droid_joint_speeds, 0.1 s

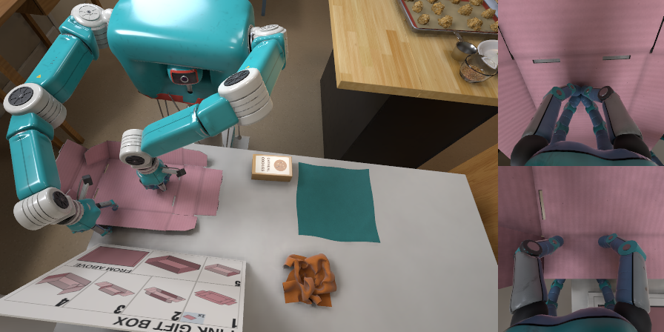R joints 89 27 -66 47 89 -100 -10, 585 -152 778, -18 -1 -98, 66 74 -13, 70, tips 0 -42 123, 41 0 123, 0 42 123, -42 0 123. L joints 115 22 -105 84 -66 63 121, 456 -15 775, 1 0 -100, 71 71 1, 3, tips 0 8 123, 8 0 123, 0 -9 123, -8 0 123. Torso joints 279. Base. Camera 726 267 1488, -47 -1 -88, -13 99 5

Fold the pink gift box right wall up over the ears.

[0.09, 0.14, -0.32, 0.23, 0.32, 0.14, 0.13, 0.44, 0.000, 0.000, 0.000, 0.000, 0.000, 0.000, 0.000, 0.000, 0.000, 0.000, 0.000, 0.000, 0.00, 0.01, 0.00, 0.00, 0.00, 0.00, 0.00, 0.95, 0.000, 0.000, 0.000, 0.000, 0.000, 0.000, 0.000, 0.000, 0.000, 0.000, 0.000, 0.000, -0.003, 0.000, 0.000, 0.00]
